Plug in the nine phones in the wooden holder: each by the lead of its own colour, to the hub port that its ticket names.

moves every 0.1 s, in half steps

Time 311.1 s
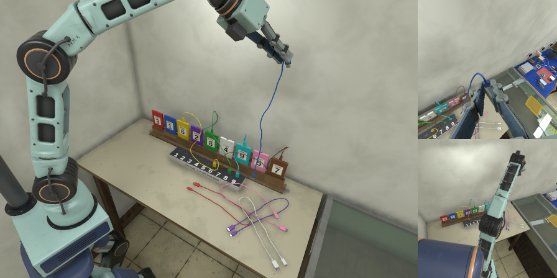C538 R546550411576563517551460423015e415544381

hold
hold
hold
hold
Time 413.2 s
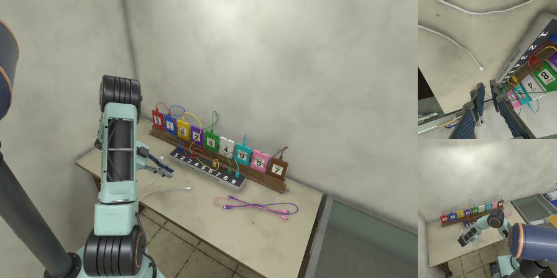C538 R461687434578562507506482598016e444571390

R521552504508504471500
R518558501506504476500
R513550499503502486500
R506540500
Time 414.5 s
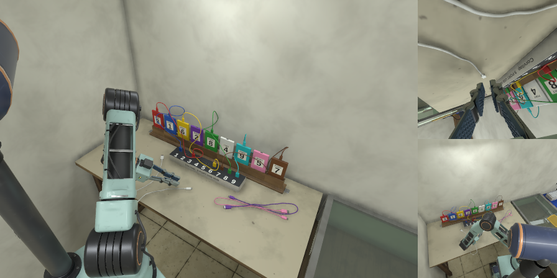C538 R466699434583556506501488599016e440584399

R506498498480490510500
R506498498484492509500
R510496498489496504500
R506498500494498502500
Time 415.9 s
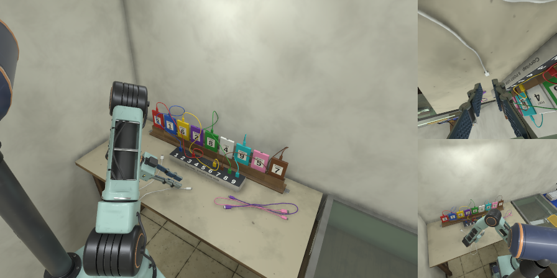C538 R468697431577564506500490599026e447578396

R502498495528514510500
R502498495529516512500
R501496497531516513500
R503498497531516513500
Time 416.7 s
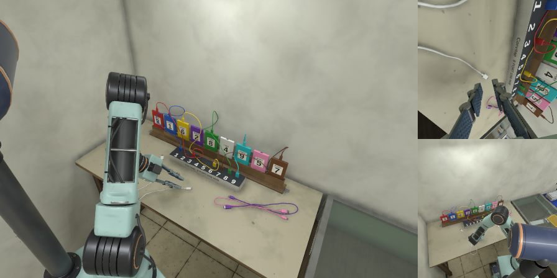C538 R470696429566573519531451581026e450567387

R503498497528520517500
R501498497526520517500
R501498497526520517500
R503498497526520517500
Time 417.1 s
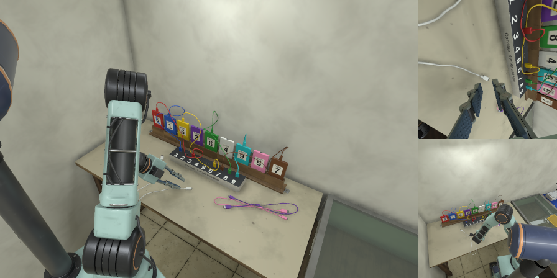C538 R470696429559577525549441564026e452563382

R503498497525520518500
R503498497525520520500
R504498499525520520500
R503500497523522521500
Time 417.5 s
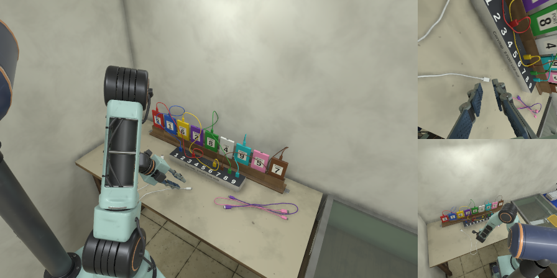C538 R471696428552580531567440544026e454560378

R501498497523522521500
R501498497523522521500
R503498497522522522500
R503500497522522522500
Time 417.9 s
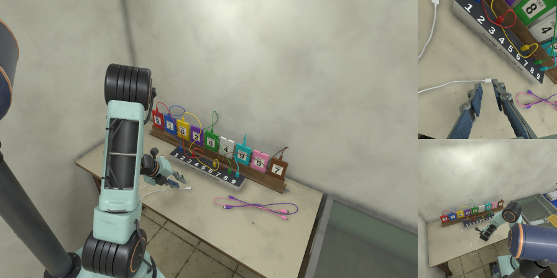C538 R471695427545582536582446521026e457557373

R503498497520522522500
R503498497520522524500
R505498496517520521500
R504498494514516518500
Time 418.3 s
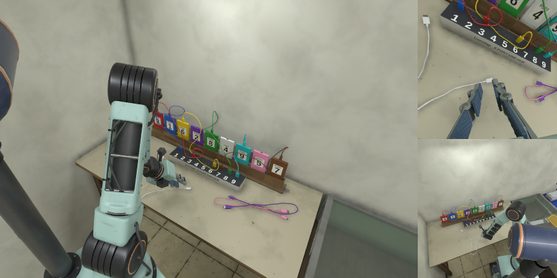C538 R472695426537583541591459501026e460555370

R506494487509510511500
R506492478504504505500
R504494483503502501500
hold
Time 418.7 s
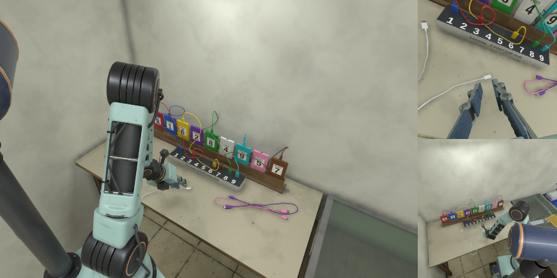C538 R473694423535583542593463496026e462553366

hold
hold
R499504507497498499490
R495508515493494494500
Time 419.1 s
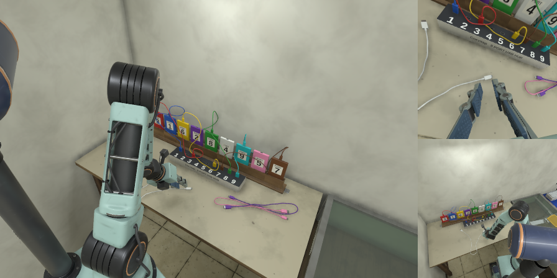C538 R472694424536584542592462498024e462553366

R495506515490488487500
R495502509486482482500
R495500504483480479500
R497502503480480478500
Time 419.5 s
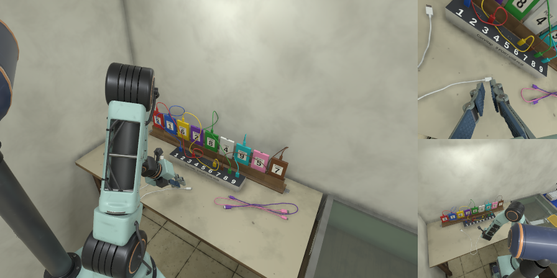C538 R471695426542583538585450514016e459555370

R497502503478478477500
R497502503478478478500
R497502503478478478500
R499502503478478478500
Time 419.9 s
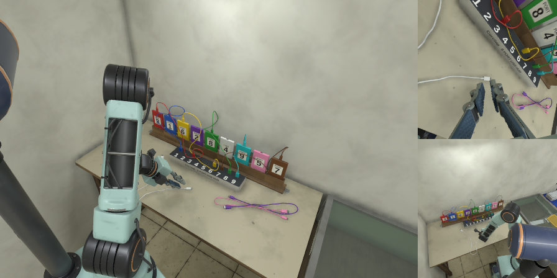C538 R471695427550581532572441537016e455557375

R497500503477478479500
R497500503475478480500
R497502503475480480500
R497504503475480480500
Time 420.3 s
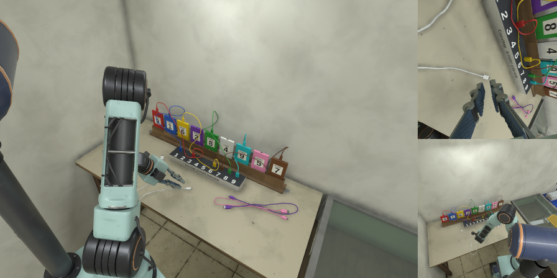C538 R470696427557578526555440558016e453560379

R497502503473478481500
R497500503474480483500
R497502503474480483500
R497502503474480483500
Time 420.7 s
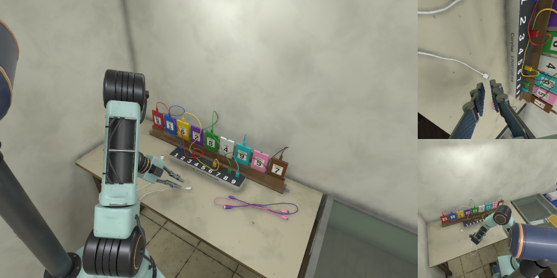C538 R470696428564574521536448577016e450564383

R499502503472480483500
R499502503470482484500
R498502505470482484500
R497502503471482486500
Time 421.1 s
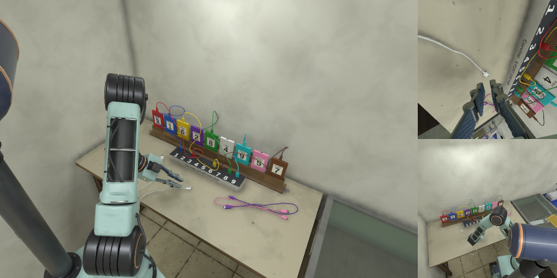C538 R469696429570570514519463591016e448569388

R499502503471482486500
R499502503469482487500
R497502503469484487500
R498502505470484489500
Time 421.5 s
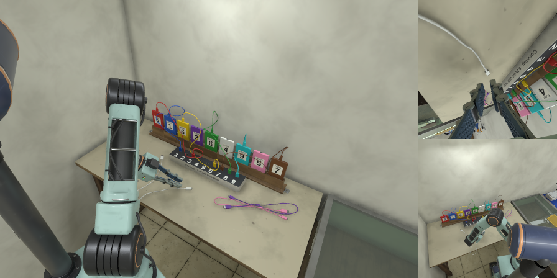C538 R469697430575565508503484599016e446573392

R498504505470486490500
R498504505475488491500
R495506515484492493500
R493510520e500522515
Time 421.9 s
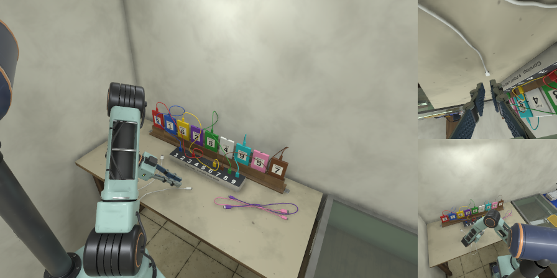C538 R468698432579562504495500600016e445579396

R495506515e504514509
R500502504500498500500
R498500501500498500500
hold
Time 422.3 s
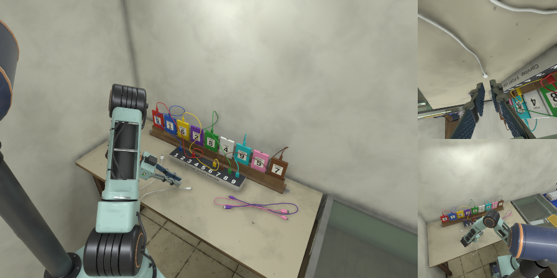C538 R468699433579562504495500600016e445580397

R500500500500500500510
R504496494505502502500
R506492487510504503500
R504492490517508506500
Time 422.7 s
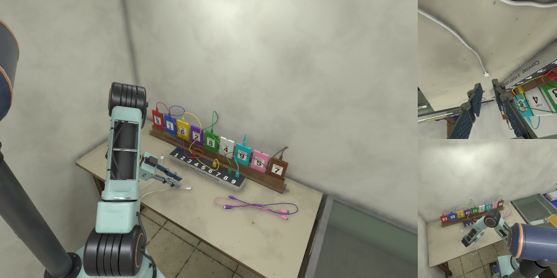C538 R468698432578563505497495600026e446578396

R502496495523512510500
R503498497528516510500
R502498495530516511500
R503498497531516513500
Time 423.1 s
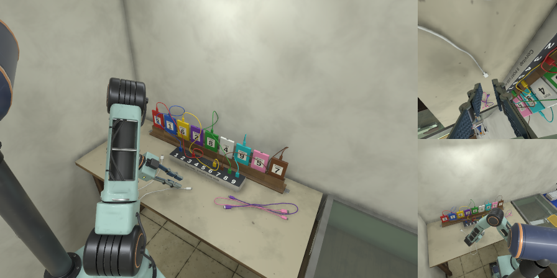C538 R469697431573567511509474596026e447574392

R503498497531518513500
R503498497529518514500
R501498497528518515500
R503498497528520517500
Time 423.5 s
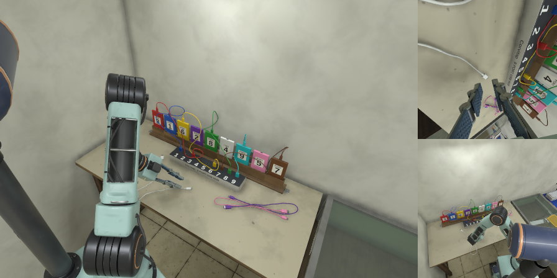C538 R469697430567572517527456586026e449569388

R503498497528520517500
R501498497528518517500
R501498497528518515500
R501498497526520516500
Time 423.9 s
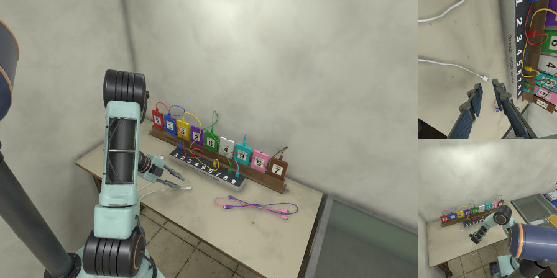C538 R470696429561576523544443570026e450564383

R503498497525520518500
R504498499525520520500
R503498497525522520500
R503498497525522518500
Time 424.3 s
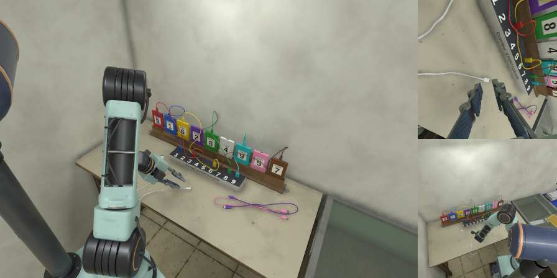C538 R470696429554579528563440550026e453560379

R504498499525522518500
R504498499523522521500
R501498497522520522500
R503498497522520522500
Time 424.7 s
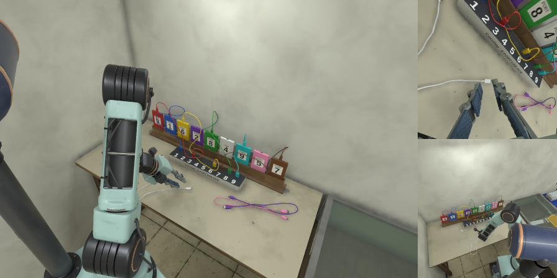C538 R471695428546582534578444528026e455558375

R501498497522522522500
R503498497520522522500
R503498497520522522500
R503500497517522521500
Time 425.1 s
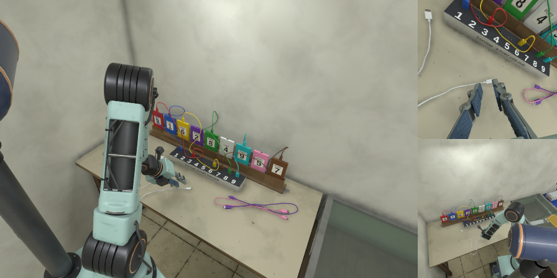C538 R471695427539584539589456506026e458555371

R503498497514518518500
R506494489510510513500
R508490482505506507500
R505492485
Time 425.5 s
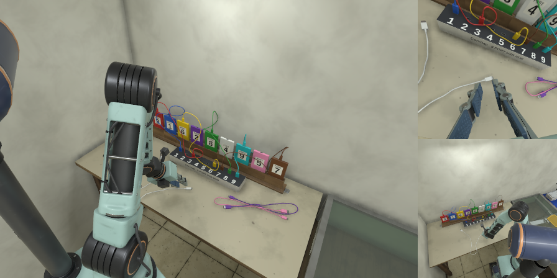C538 R473694425535584541593463497026e461553366

R501498497500500500500
hold
hold
R498504505499498496489
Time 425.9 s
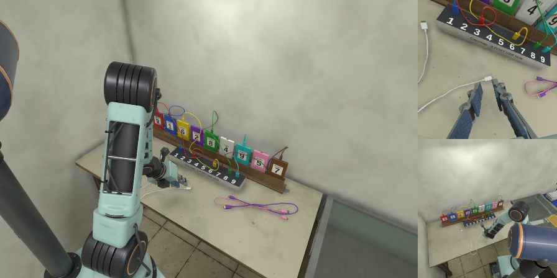C538 R473694425535584541593463497025e461553366

R494506513495494493500
R494506513491488489500
R496502506486482482500
R496502501483480479500
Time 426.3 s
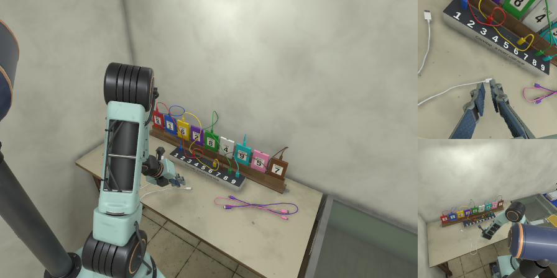C538 R472695427540583538588453510015e459555370

R497502503480480478500
R497502503478478478500
R497502503478478478500
R497502503478478478500
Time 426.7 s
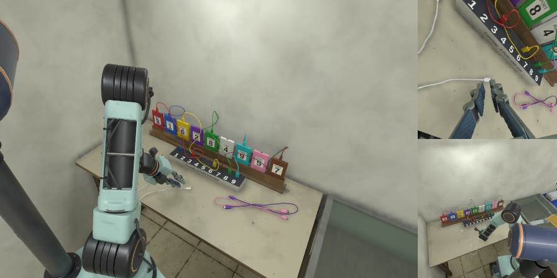C538 R471695428548582533576443532015e455557373

R495500504478478478500
R496500501477478479500
R497502503477480479500
R497502503475480482500
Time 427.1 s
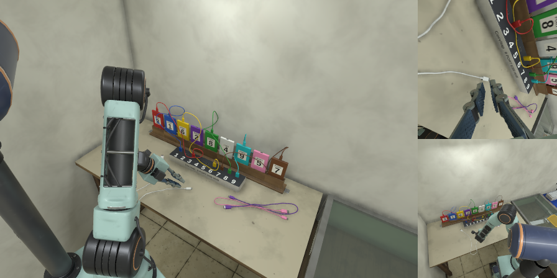C538 R470695428555579527559440554015e452560378

R497502503475480482500
R499502503475480482500
R499502503474480483500
R497502503472480483500
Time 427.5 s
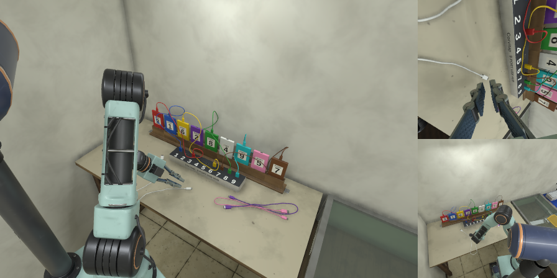C538 R470696429562576521542445573015e450563382

R496502501472480483500
R499502503472480483500
R499502503472480483500
R499502503472482483500
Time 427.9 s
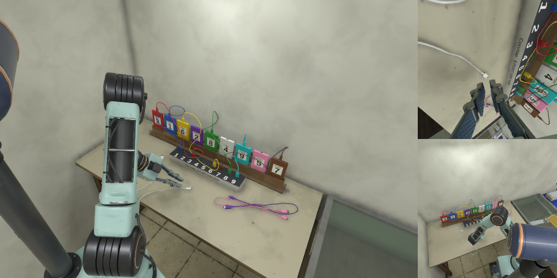C538 R469696429568571515523459588015e448568387

R497502503471482486500
R497502503471482486500
R499502503471484486500
R497502503469484487500
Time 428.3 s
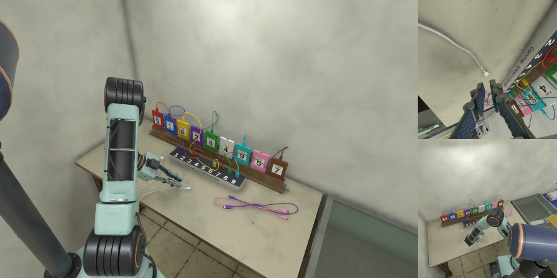C538 R469697430574566509508478597015e446572391

R498502505470484489500
R497504503472486490500
R498504505475488493500
R494506513485492495500
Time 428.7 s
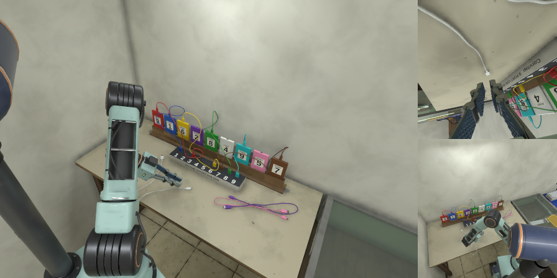C538 R468697432578562504497498600015e445577395

R494510517492496497500e500522517
R494508513
hold
hold
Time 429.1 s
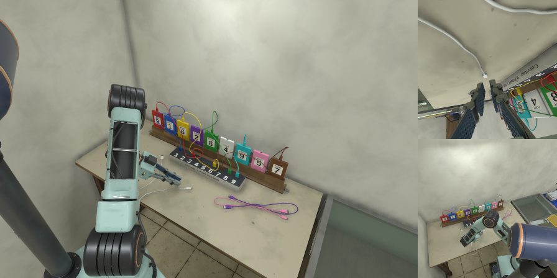C538 R467699434579561503496500600015e444581398

hold
R501480502500496500509
R497462503500490500500
R489456511500482500500
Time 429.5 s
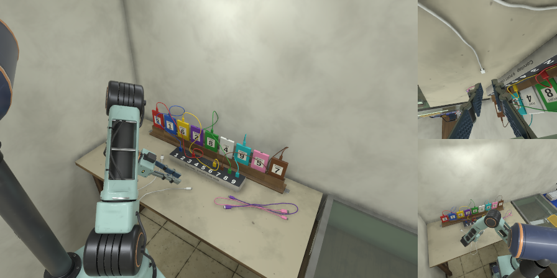C538 R467693434578562508491500600024e445577395

R482462520500472500500
R479472528500466500500
R478482530501464502500
R478490530498462501500
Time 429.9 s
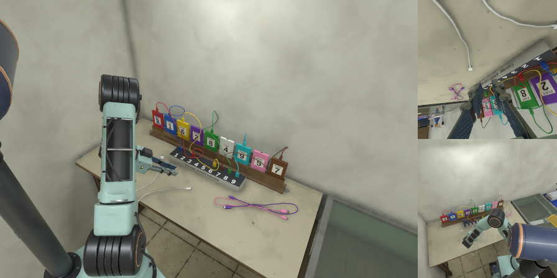C538 R462688440573562527466499594024e444570389

R481492527500462500500
R481496527500460500500
R483498526500462500500
R484498526500462500500
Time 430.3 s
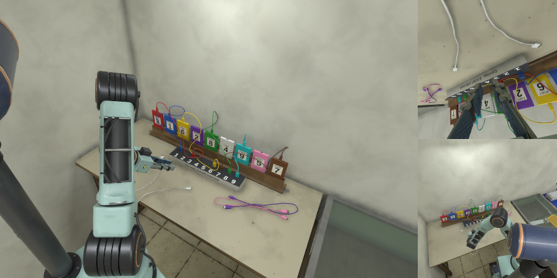C538 R458687446563562547440500580024e444566385

R484498526499462503500
R484498524499462503500
R486500523500462500500
R486500525500462500500
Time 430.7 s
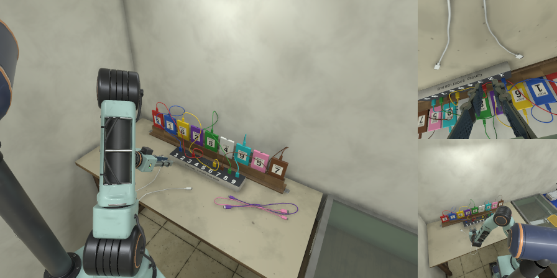C538 R455687451546563562420500560024e448563382

R485500528498462501500
R485500528498460501500
R485500528500460500500
R484500530500462500500
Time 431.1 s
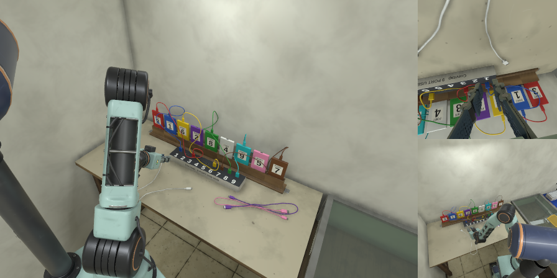C538 R452687457527564572406500534024e453561380

R483504533498462501500
R482508535498460501500
R483514537500462500500e556518510
R483524537500466500500e570534519
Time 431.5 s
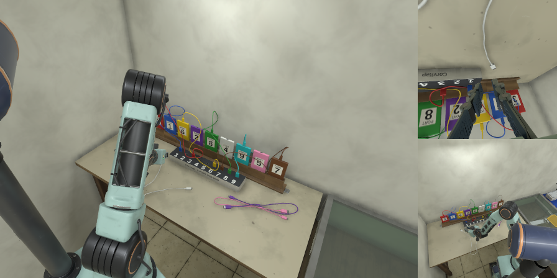C538 R448690464506565576400501507024e462563381

R486532536500470500500e600552522
R494534528500482500500e596558524
R499532520501492502500e569552522
R497522510e534532514
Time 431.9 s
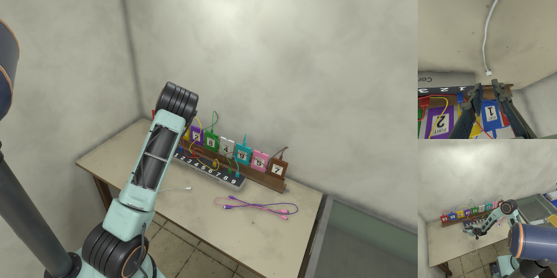C538 R446697470496566575400500495024e479574386

Re513512506
hold
hold
R496508512500498500500
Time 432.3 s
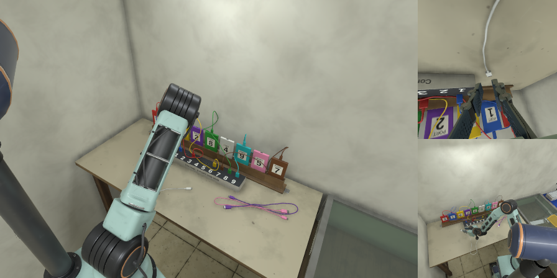C538 R446698470496565575400500495024e481575386

R494518524
R492526529500496500500e515536520
R492530529500496500500e523542521
R496530523e521542520
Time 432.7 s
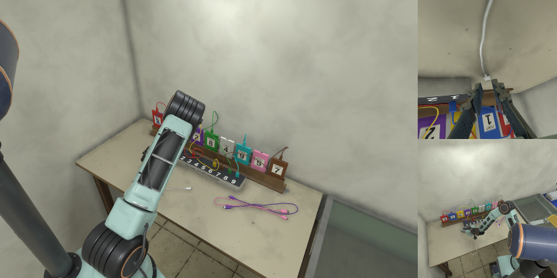C538 R444703476494566575400500492024e483582391

R498526516500498500500e515534516
R499520509e513526510
R500514504e511518506
Re505510502
